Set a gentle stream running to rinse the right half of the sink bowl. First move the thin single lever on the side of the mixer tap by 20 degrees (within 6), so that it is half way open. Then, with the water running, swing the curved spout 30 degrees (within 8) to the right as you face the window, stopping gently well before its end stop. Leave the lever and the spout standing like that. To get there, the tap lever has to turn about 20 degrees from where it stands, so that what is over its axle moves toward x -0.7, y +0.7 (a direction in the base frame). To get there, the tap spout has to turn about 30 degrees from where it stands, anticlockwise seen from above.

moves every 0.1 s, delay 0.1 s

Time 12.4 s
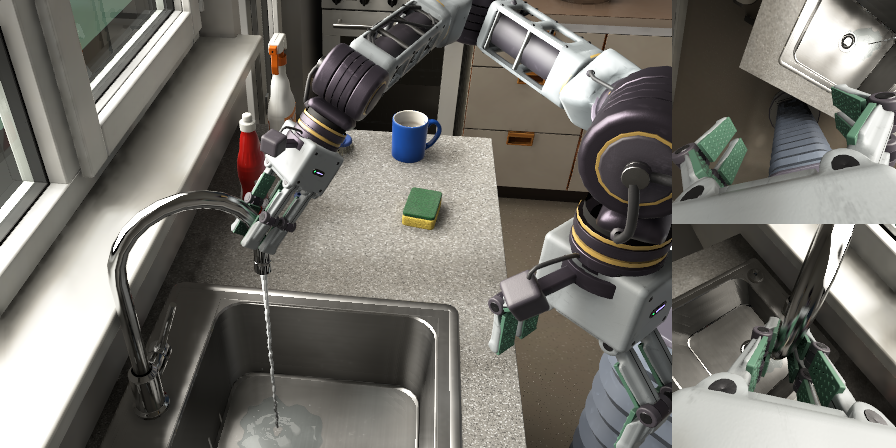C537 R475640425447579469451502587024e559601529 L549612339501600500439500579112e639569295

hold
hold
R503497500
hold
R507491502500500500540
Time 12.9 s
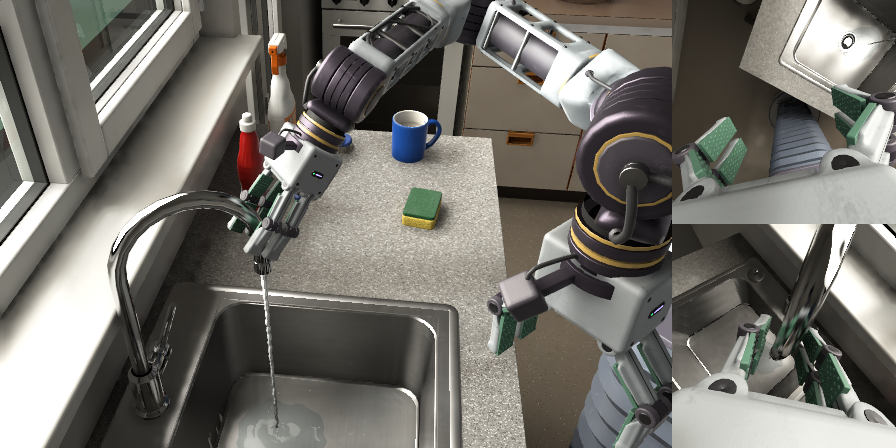C537 R475641425447579469451502587044e559601529 L549612339501600500439500579112e639569295

R513481507500500500540
R521469512500500500540
R528460515500500500540
R529459514500500500533
R524465512
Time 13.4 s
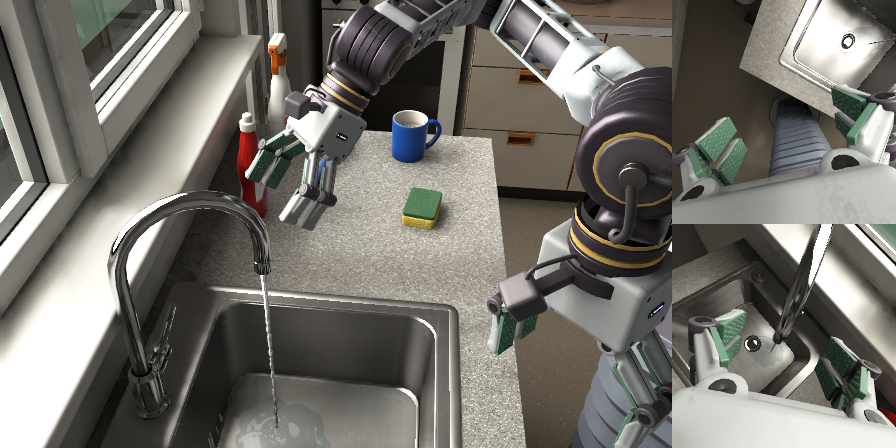C537 R485626431447579469452502587109e570595533 L549612339501600500439500579112e639569295

R515477508
R507490503
hold
hold
hold
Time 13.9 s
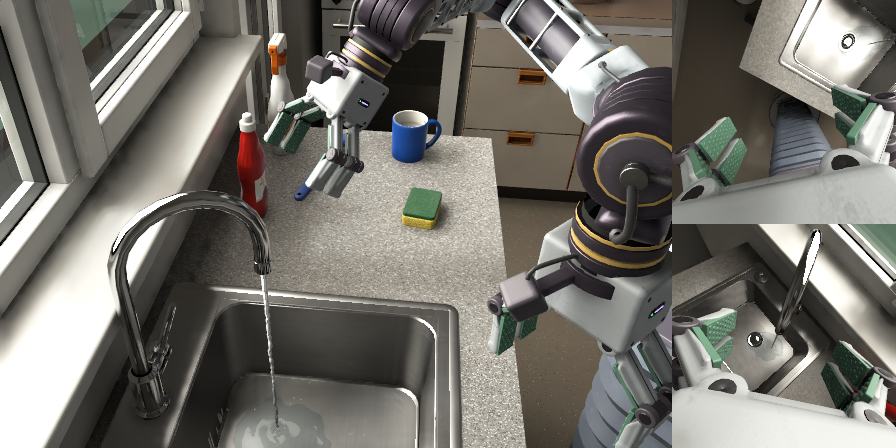C537 R488620433447579469451502587112e573594534 L549612339501600500439500579112e639569295

hold
hold
R503497500
hold
hold
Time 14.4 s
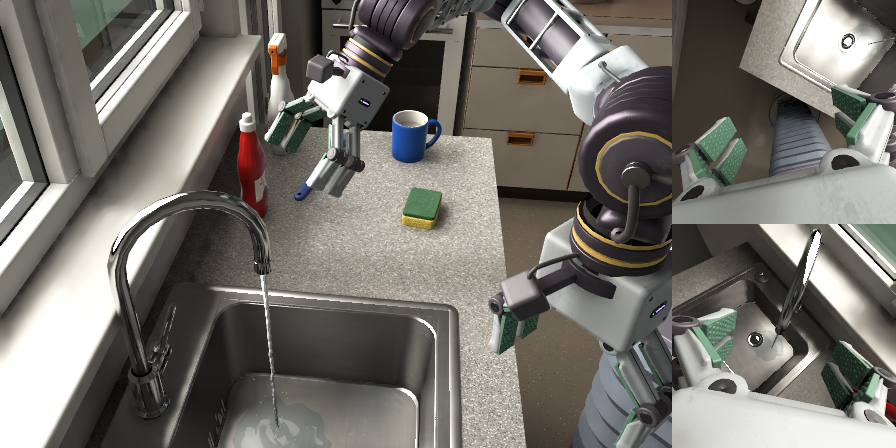C537 R489620433447579469451502587112e573594535 L549612339501600500439500579112e639569295

hold
hold
hold
hold
hold
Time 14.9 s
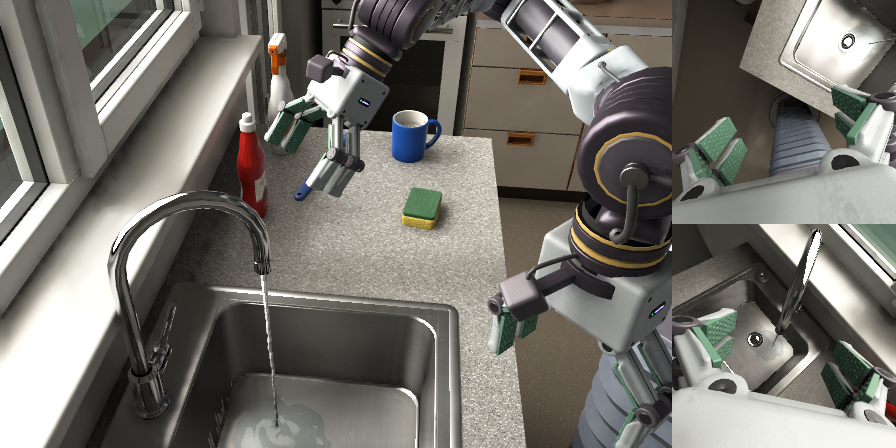C537 R489620433447579469451502587112e573594535 L549612339501600500439500579112e639569295

hold
hold
hold
hold
hold
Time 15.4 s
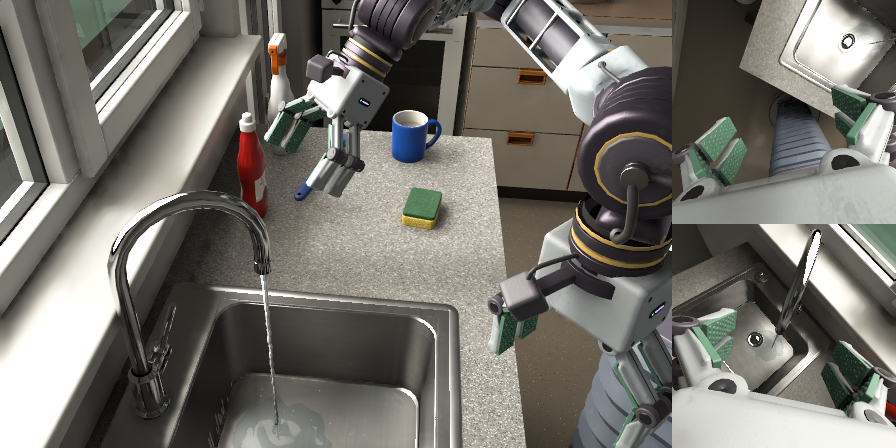C537 R489620433447579469451502587112e573594535 L549612339501600500439500579112e639569295

hold
hold
hold
hold
hold
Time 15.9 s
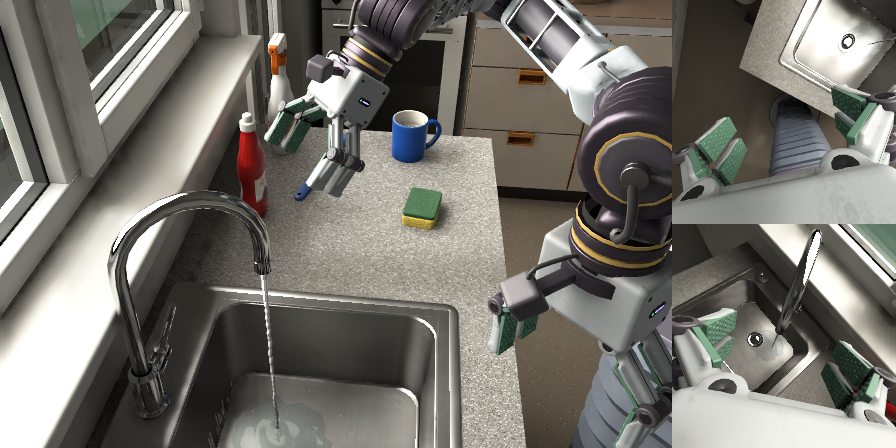C537 R489620433447579469451502587112e573594535 L549612339501600500439500579112e639569295

done
